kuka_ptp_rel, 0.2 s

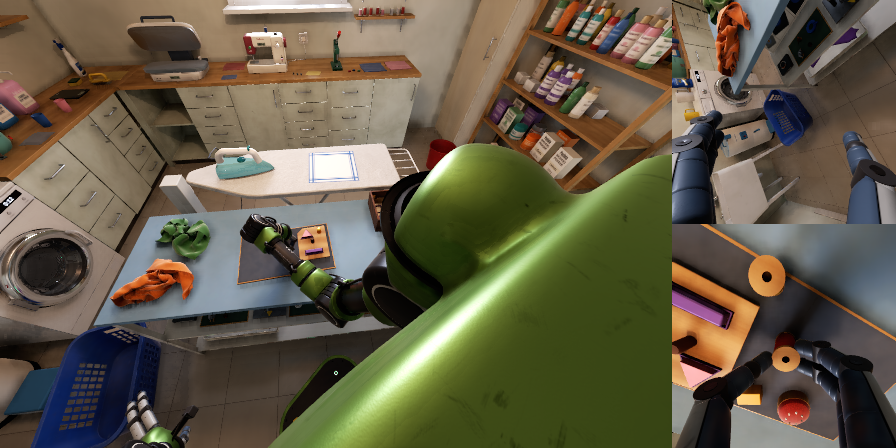R joints -2 15 88 -41 -104 -93, 552 -272 60, 0 0 -100, 7 100 0, 22, tips 0 -20 145, 12 20 146, -12 19 146. L joints 6 -30 142 0 -106 0, 368 251 142, 72 8 -69, -69 -7 -72, 126, tips 0 75 145, 12 -74 147, -12 -74 147. Torso joints 657. Base. Head -48 52. Camera 82 -56 856, 41 -46 -79, -74 -67 0

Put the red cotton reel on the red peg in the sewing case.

R: PTP_REL {A1 0.53, A2 0.23, A3 3.71, A4 -0.66, A5 -2.61, A6 -3.09}
R: GRIP(7.5)
